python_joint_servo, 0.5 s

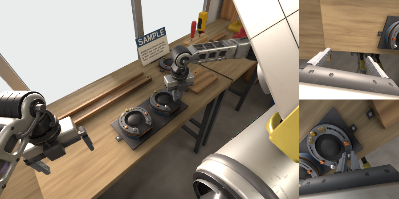R joints 81 34 -84 104 -98 92 -93, 427 -112 69, 0 0 -100, -31 -95 0, 13. L joints 98 78 -85 117 -83 100 -142, 361 343 167, 0 0 -100, -3 -100 0, 110. Torso joints 406. Base. Camera 62 246 582, 60 -35 -72, -56 -83 -6
right.servo_j([1.407, 0.597, -1.473, 1.809, -1.705, 1.607, -1.623])
right.gripper.move(0.013)
left.servo_j([1.708, 1.358, -1.492, 2.039, -1.445, 1.751, -2.480])
left.gripper.move(0.110)
torso.move(0.406)
base.move(0.000, 0.000, 0.000)

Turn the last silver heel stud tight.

right.servo_j([1.365, 0.591, -1.422, 1.806, -1.730, 1.645, -0.558])
right.gripper.move(0.000)
